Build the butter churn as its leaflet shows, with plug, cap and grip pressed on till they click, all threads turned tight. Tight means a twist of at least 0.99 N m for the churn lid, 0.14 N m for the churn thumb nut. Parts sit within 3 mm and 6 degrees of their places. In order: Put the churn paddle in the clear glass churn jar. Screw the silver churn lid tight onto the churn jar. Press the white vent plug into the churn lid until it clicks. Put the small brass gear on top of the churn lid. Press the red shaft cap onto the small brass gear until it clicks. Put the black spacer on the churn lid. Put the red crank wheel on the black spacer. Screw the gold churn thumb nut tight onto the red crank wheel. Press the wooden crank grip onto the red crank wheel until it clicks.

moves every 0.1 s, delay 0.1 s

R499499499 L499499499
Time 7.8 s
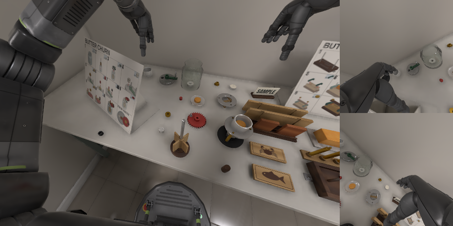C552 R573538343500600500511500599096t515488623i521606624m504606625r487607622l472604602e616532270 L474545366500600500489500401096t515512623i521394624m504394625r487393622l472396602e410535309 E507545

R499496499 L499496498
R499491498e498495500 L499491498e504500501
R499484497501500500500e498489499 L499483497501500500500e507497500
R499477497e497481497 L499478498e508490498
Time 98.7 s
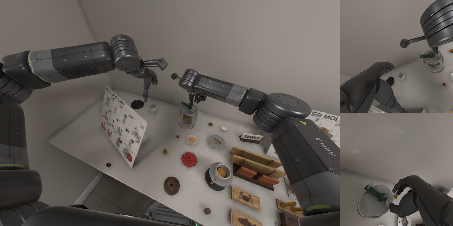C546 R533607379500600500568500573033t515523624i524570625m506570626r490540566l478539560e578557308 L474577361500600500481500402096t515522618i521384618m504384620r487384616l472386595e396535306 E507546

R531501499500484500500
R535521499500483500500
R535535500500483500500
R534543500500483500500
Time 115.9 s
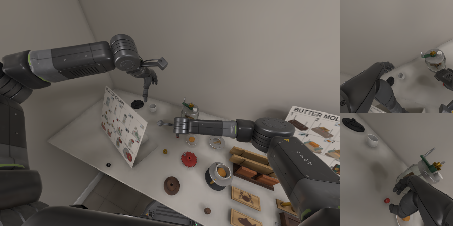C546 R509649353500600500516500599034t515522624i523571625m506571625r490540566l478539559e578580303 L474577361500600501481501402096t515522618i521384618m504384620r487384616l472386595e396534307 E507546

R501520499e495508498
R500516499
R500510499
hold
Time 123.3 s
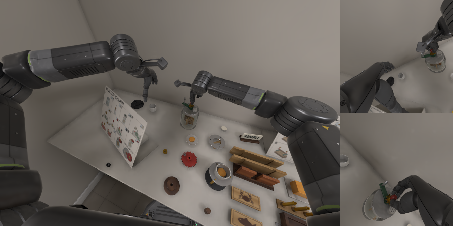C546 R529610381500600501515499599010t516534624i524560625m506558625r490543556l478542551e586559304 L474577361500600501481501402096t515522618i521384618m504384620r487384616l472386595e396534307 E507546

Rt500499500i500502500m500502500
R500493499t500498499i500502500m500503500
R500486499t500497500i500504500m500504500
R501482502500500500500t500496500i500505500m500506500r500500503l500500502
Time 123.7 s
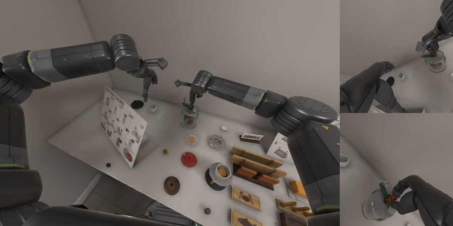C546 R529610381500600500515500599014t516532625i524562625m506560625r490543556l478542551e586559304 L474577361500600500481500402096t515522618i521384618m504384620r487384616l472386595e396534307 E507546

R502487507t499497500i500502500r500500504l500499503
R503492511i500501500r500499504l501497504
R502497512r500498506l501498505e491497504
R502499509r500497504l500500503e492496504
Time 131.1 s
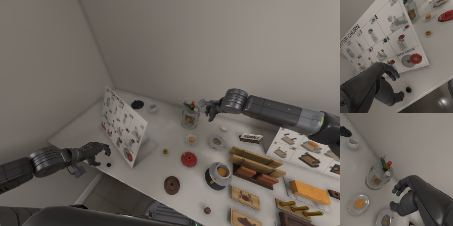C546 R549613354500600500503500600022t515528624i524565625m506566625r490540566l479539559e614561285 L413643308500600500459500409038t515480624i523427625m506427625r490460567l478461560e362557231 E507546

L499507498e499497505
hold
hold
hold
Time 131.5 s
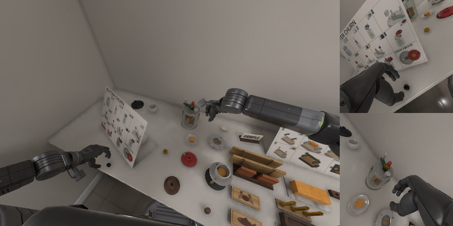C546 R549613354500600500503500600022t515528624i524565625m506566625r490540566l479539559e614561285 L412645307500600500459500409038t515480624i523427625m506427625r490460567l478461560e361556233 E507546

L501499500
hold
R501500501
hold
R501500501
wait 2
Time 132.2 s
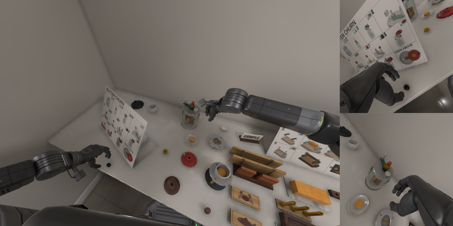C546 R549613354500600500503500600022t515528624i524565625m506566625r490540566l479539559e614561285 L412645307500600500459500409038t515480624i523427625m506427625r490460567l478461560e361556232 E507546

L501501500
L501510501
L501520502e499503519
L501525502e499503524
L501524501e499501525
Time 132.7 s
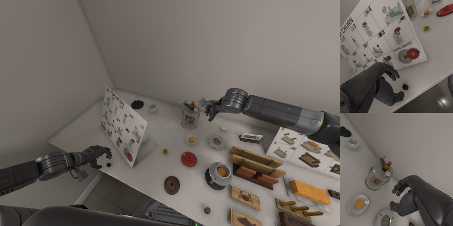C546 R549613354500600500503500600022t515528624i524565625m506566625r490540566l479539559e614561285 L412651308500600500459500409038t515480624i523427625m506427625r490460567l478461560e361557239 E507546

L501520501e500501522
L502516500e501502519
L501509500e500501511
hold
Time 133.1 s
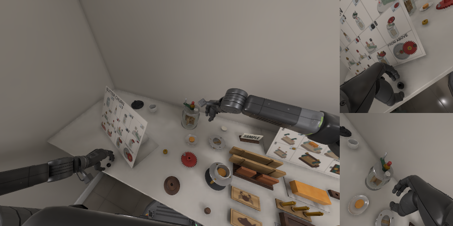C546 R549613354500600500503500600022t515528624i524565625m506566625r490540566l479539559e614561285 L413659308500600500459500409038t515480624i523427625m506427625r490460567l478461560e361558246 E507546

hold
L501499499
hold
hold
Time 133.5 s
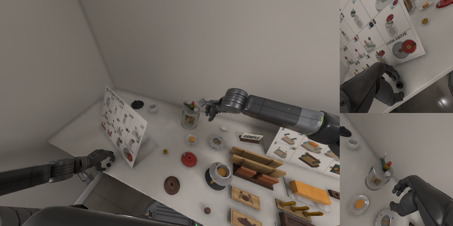C546 R549613354500600500503500600022t515528624i524565625m506566625r490540566l479539559e614561285 L412659308500600500459500409038t515480624i523427625m506427625r490460567l478461560e361558246 E507546

hold
hold
hold
L502499501
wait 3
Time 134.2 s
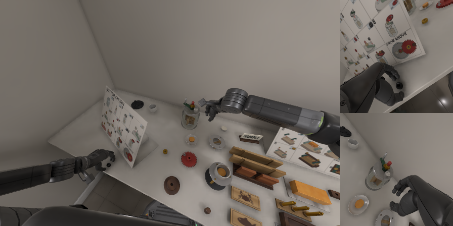C546 R549613354500600500503500600022t515528624i524565625m506566625r490540566l479539559e614561285 L413659308500600500459500409038t515480624i523427625m506427625r490460567l478461560e361558247 E507546

Lt500497500i500503500m500503500
Lt500494500i500505500m500505500
Li500505500m500505500
Lt500495500i500505500m500505500
Lt500496500i500505500m500505500
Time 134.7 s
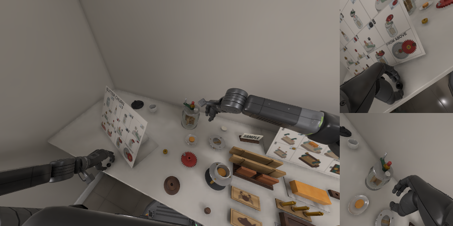C546 R549613354500600500503500600022t515528624i524565625m506566625r490540566l479539559e614561285 L413659308500600500459500409027t516474624i523432625m506432626r490460567l478461560e361558247 E507546

Lt499496500i500505500m500505500
Lt499496500i500505500m500506500
Lt500496500i500505500m500506500
Lt500496500i500505500m500506500
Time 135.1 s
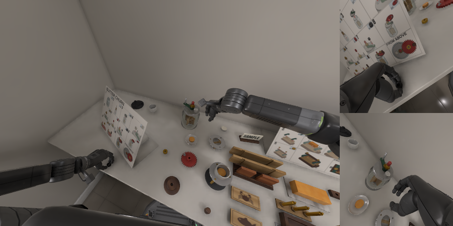C546 R549613354500600500503500600022t515528624i524565625m506566625r490540566l479539559e614561285 L413659308500600500459500409016t515470624i523438626m506439626r490460567l478461560e361558247 E507546

Lt500501500i500506500m500506500
Lt500496499i500502499m500502499r500500499
Lt501489497i499503498m500503497r500500497l501500498
Lt502482495i499504498m499504497
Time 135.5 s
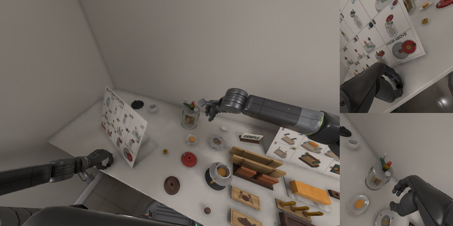C546 R549613354500600500503500600022t515528624i524565625m506566625r490540566l479539559e614561285 L413659308500600500459500409014t515471625i524441626m507442626r490460566l478461560e361558247 E507546

Lm499506497r500500497l501500497
Li499507498m499507497r500500497l501500497
Lt501487496i499508497r500500497
Lr500500497l501500498
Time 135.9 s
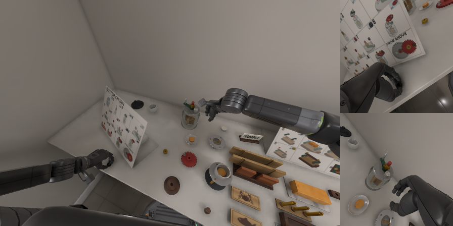C546 R549613354500600500503500600022t515528624i524565625m506566625r490540566l479539559e614561285 L413659308500600500459500409012t515467624i524439626m506441625r490460562l479461556e361558247 E507546

Lr500500497l500500498
hold
Lr500499497l500500498
L501492499
L501480499
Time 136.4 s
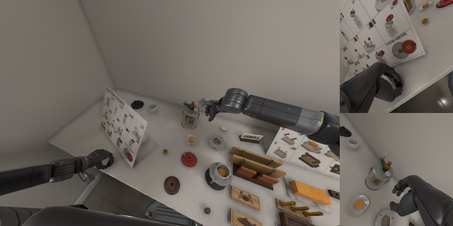C546 R549613354500600500503500600022t515528624i524565625m506566625r490540566l479539559e614561285 L413659308500600500459500409012t515468624i524440625m506441625r491460559l479461554e361558247 E507546

Re500501500 L503464502r499499499l500499499e499487480
Re500500500 L508451505500501501500e500481481
L511443507500502501500
L513441509500502500500r500499499l500499499
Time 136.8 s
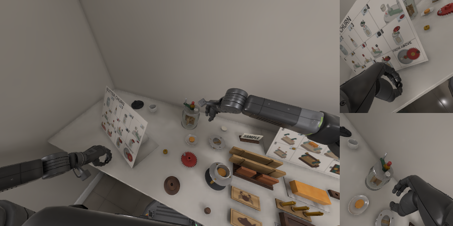C546 R549613354500600500503500600022t515528624i524565625m506566625r490540566l479539559e614561285 L414645310500600500458500409012t515468624i524440625m506441625r490459557l479460552e361552238 E507546

L514439510500502500500
L514440510500502500500
L513440509500502500500
L513441509e500504498
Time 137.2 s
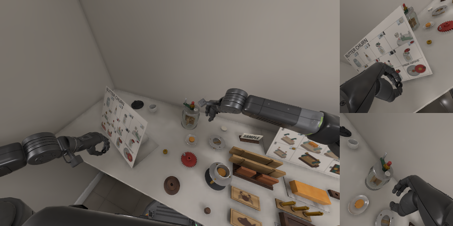C546 R549613354500600500503500600022t515528624i524565625m506566625r490540566l479539559e614561285 L419624313499600500456500410012t515468624i524440625m506441625r490458556l478459551e361549234 E507546

L513441509500502500500
L513441509
L514441509500502499500
L516442511499502499500
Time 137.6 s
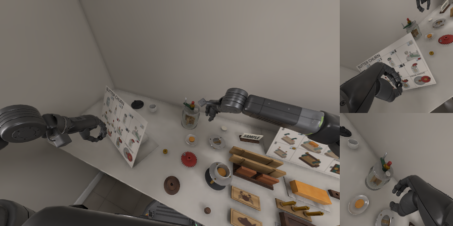C546 R549612354500600500503500600022t515528624i524565625m506566625r490540566l479539559e614561285 L423600316499600501454500411012t515468624i524440625m506441625r490458556l478459551e361550236 E507546

L523447516499502500500
L531455523500502500500
L539469529500502500500
L545485533500502500500e520500573
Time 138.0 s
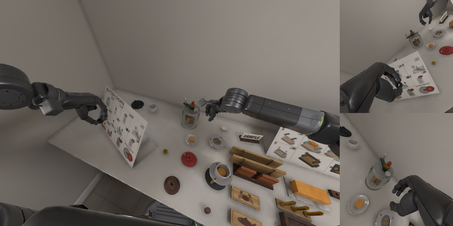C546 R549612354501600500503500600022t515528624i524565625m506566625r490540566l479539559e614561285 L433577324500600500451500413012t515468624i524440625m506441625r490458556l478459551e363552261 E507546

L548499535500502500500e524499569
L549509536500502500500e528500562
L547515535500502500500
L547516534501502500500
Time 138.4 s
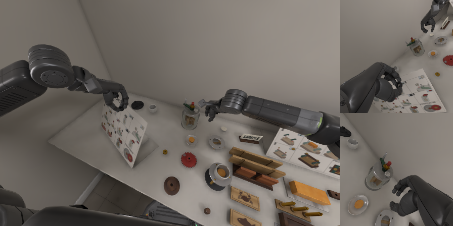C546 R549614354500600500503500600022t515528624i524565625m506566625r490540566l479539559e614561285 L452579338500600499448499414012t515468624i524440625m506441625r490458556l478459551e373553286 E507546

L547517533501502500500
L547517533501502500500
L547517534501502500500e541505539
L546516535501502500500
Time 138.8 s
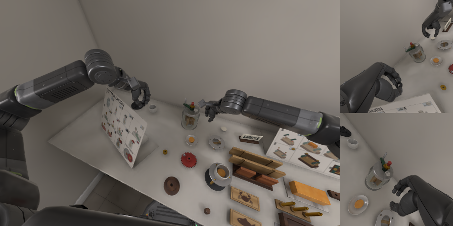C546 R549614354500600500503500600022t515528624i524565625m506566625r490540566l479539559e614561284 L470585352499600499446499416012t515468624i524440625m506441625r490458556l478459551e388556304 E507546

L546517535
L546516535501502500500t500487496i498508498m501506498r500499499l500499500
L546517534
L545516534501502500500
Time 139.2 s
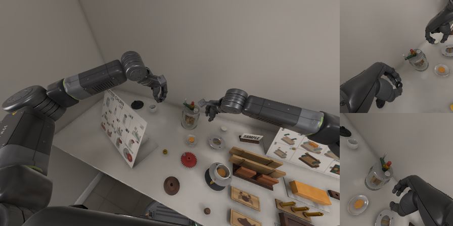C546 R549613354500600500503500600022t515528624i524565625m506566625r490540566l479539559e614561284 L486591364499600499444499417012t515468624i524440625m506441625r490458556l478459551e402558314 E507546

L545517535
L545517535501502499500
L545517535e554504512
L543517534502502500500e557501509
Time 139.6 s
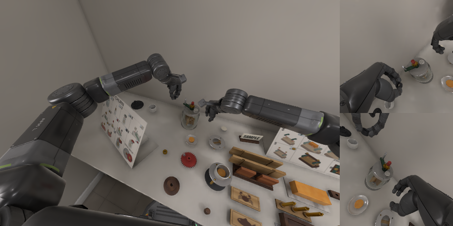C546 R549613354500600500503500600022t515528624i524565625m506566625r490540566l479539559e614561284 L505597378499600499442498418012t514468624i524440626m507440626r490457556l478458551e422560321 E507546

L536513529e551497505
L526509521e540498502
L513505513
L504503506501500499500t502486496i498508497
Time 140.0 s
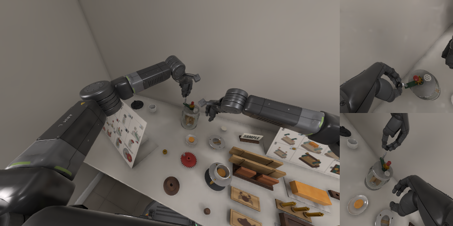C546 R549613354500600500503500600022t515528624i524565625m506566625r490540566l479539559e613561284 L520603390499600499441498420012t514468624i524440626m507440626r490457556l478458551e444559324 E507546

L499500502
hold
hold
hold
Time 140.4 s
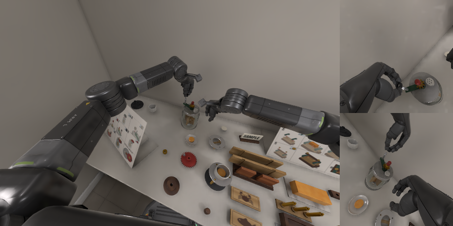C546 R549613354500600500503500600022t515528624i524565625m506566625r490540566l479539559e614561284 L521603391499600500441499420012t514468624i523441625m507440626r490457556l478458551e445560324 E507546

hold
L498499498
L497499498t503486496m499508497
hold
hold
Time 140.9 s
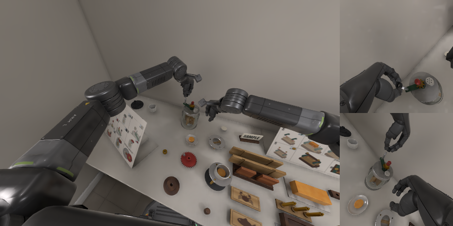C546 R549613354500600500503500600022t515528624i524565625m506566625r490540566l479539559e613561284 L521603391499600500441500420012t515468624i523441625m507441626r490457556l478458551e444560324 E507546

hold
hold
L498501499
L498503500
L497505501
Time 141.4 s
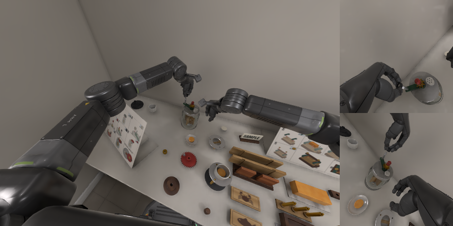C546 R549613354500600500503500600022t515528624i524565625m506566625r490540566l479539559e613561284 L521603391499600500441500420012t515468624i523441625m507441626r490457556l478458551e444560324 E507546

L498505501
L498505500
L499504499
L498504499
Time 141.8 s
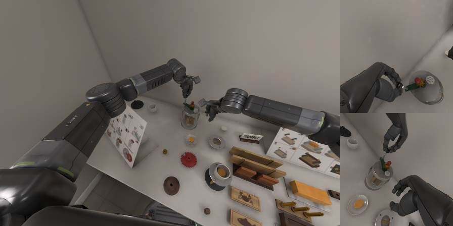C546 R549613354500600500503500600022t515528624i524565625m506566625r490540566l479539559e614561284 L520606392499600500441499420012t515468624i523441625m507441626r490457556l478458551e444561324 E507546

L498504499
L498505499500500499500
L499505499
L499505499
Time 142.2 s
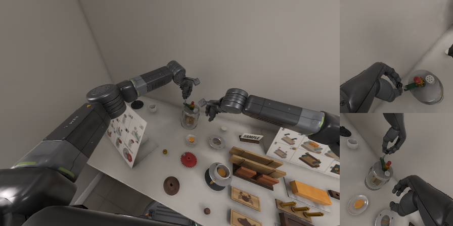C546 R549613354500600500503500600022t515528624i524565625m506566625r490540566l479539559e613561284 L520608392500600500441500420012t515468624i523441625m507441626r490457556l478458551e444563324 E507546

L499505499
L499505498
L499505498
L499505499
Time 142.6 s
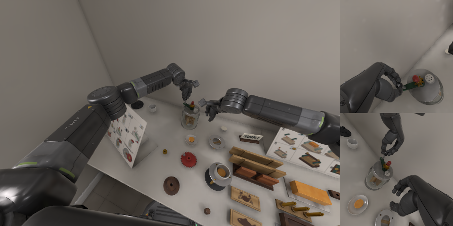C546 R549613354500600500503500600022t515528624i524565625m506566625r490540566l479539559e614561284 L520611392500600500441500420012t515468624i523441625m507441626r490457556l478458551e444564323 E507546

L499505499
L499505499
L499505499
L498505499
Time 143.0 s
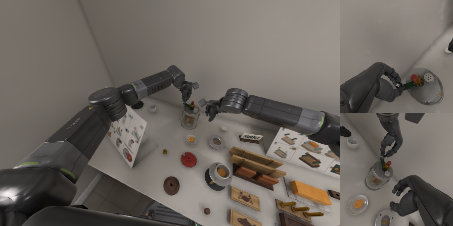C546 R549613354500600500503500600022t515528624i524565625m506566625r490540566l479539559e614561284 L520613392500600500441500420012t515468624i523441625m507441626r490457556l478458551e444566323 E507546

L499505499
L498505499
L499505499
L498505499
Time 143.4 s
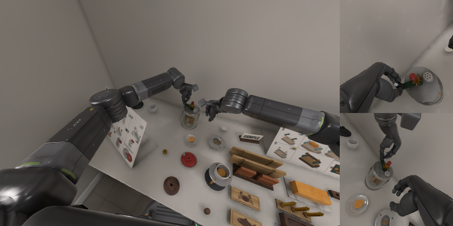C546 R549613354500600500503500600022t515528624i524565625m506566625r490540566l479539559e614561284 L520616392500600500441500420012t515468624i523441625m507441626r490457556l478458551e444567323 E507546

L499505499
L499505499
L499505499
L499504499
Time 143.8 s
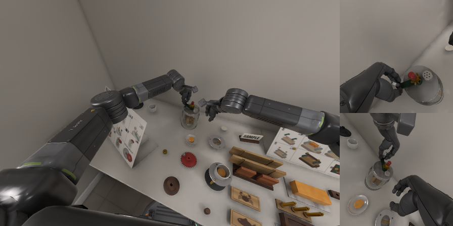C546 R549613354500600500503500600022t515528624i524565625m506566625r490540566l479539559e614561284 L520618392500600500441500420012t515468624i523441625m507441626r490457556l478458551e444568323 E507546

hold
L499499499
hold
hold
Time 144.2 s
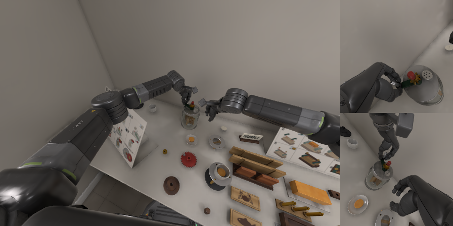C546 R549613354500600500503500600022t515528624i524565625m506566625r490540566l479539559e613561284 L520619392500600500441500420012t515469625i523441625m507442626r490457556l478458551e445568323 E507546

Lt501485495i499506498m499506497
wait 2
Lt501489497i499505498m500505498
Lt500496499i500502499m500502499
Lt500501500i500499500m500499500
Lt500501500i500499500m500499500
Lt500502500i500498500m500498500
Lt500502500i500497500m500497500
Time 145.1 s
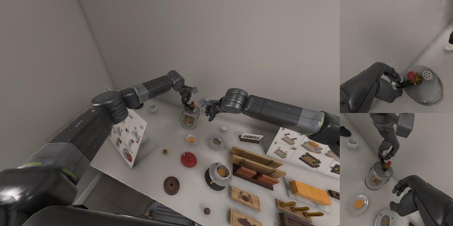C546 R549613354500600500503500600022t515528624i524565625m506566625r490540566l479539559e613561284 L520619392500600500441500420016t515470625i524439625m506440625r490457556l478458551e444568323 E507546

Lt500505500i500494500m500493500r500501502l500501501
Lt500504500l500500503
Lt500502500r500501505l500501504
Ll501503504
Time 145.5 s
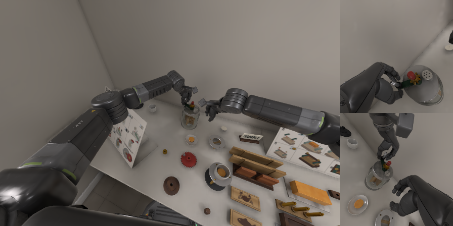C546 R549613354500600500503500600022t515528624i524565625m506566625r490540566l479539559e614561284 L520619392500600500441500420026t515475625i524433625m506434625r490458557l478459553e445568323 E507546

Lt500499500r500501507l501502505
Lr500501505
L498497498r500501504
L498488498l500500501
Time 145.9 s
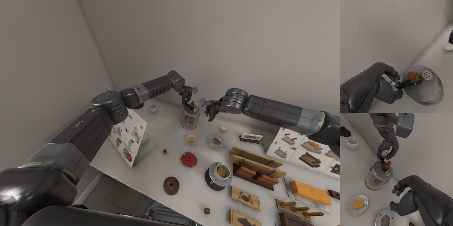C546 R549613354500600500503500600022t515528624i524565625m506566625r490540566l479539559e613561284 L520619392500600500441500420026t515474624i524433625m506433625r490460565l478461559e444568323 E507546

L499479499
L499471499
L499470499
L499473499
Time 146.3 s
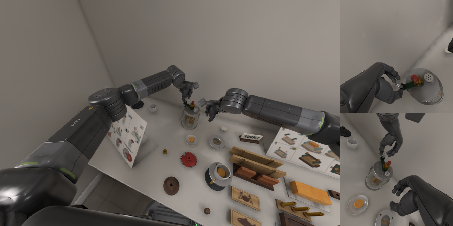C546 R549613354500600500503500600022t515528624i524565625m506566625r490540566l479539559e614561284 L520609392500600500441500420026t515474624i524433625m506433625r490460566l478461559e444564323 E507546

L499480499
L499488498l501500501
hold
hold
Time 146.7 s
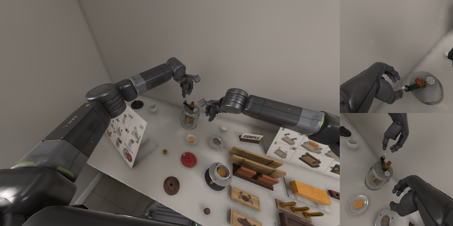C546 R549613354500600500503500600022t515528624i524565625m506566625r490540566l479539559e613561284 L520604392500600500441500420026t515474624i524433625m506433625r490460566l479461560e444562324 E507546

hold
L490498488t500505500i500495500m500494500
L481497476t500509500i500491500m500491500
L471496463500499500500e452500497
L466495456500498500500e449498494
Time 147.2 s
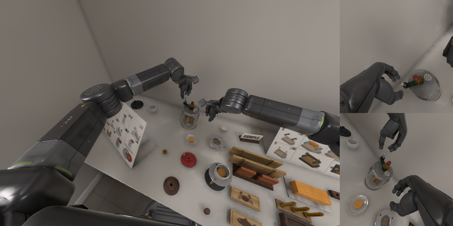C546 R549613354500600500503500600022t515528624i524565625m506566625r490540566l479539559e613561284 L517604388500600500441500420035t515478625i524428625m506428625r490460566l479461560e437562323 E507546

L463494451500498500500
L464495450500498500500
L469501449499498500500
L476507447499497500500
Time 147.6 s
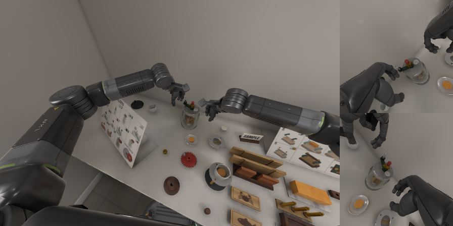C546 R549613354500600500503500600022t515528624i524565625m506566625r490540566l479539559e614561284 L503602367500600501443501418043t515483624i524424625m506424625r490460566l479461560e413563318 E507546

L488516447e479507490
L499524447499497501500
L511532453
L520536458500498500500
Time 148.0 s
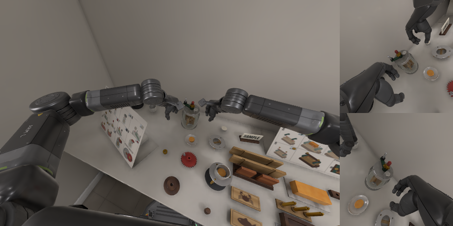C546 R549613354500600500503500600022t515528624i524565625m506566625r490540566l479539559e614561284 L499608349500600501446501416043t515483624i524424625m506424625r490460566l479461560e407565316 E507546

L526538462500498500500
L528538463500498500500
L528538465500498500500
L528539464500498500500e534529500
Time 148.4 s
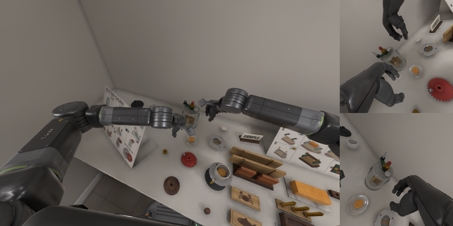C546 R549613354500600500503500600022t515528624i524565625m506566625r490540566l479539559e614561284 L508623334500600501449500414043t515483624i524424625m506424625r490460566l479461560e415576317 E507546

L527538466500498500500e534527498
L525536467500498500500
L520528474
L513518482500499500500
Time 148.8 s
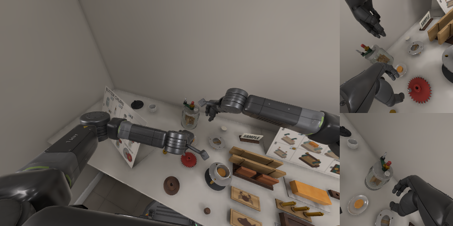C546 R549613354500600500503500600022t515528624i524565625m506566625r490540566l479539559e613561284 L520640320500600500451500413044t515483624i524424625m506424625r490460566l479461560e431590315 E507546

L506508492
hold
hold
hold
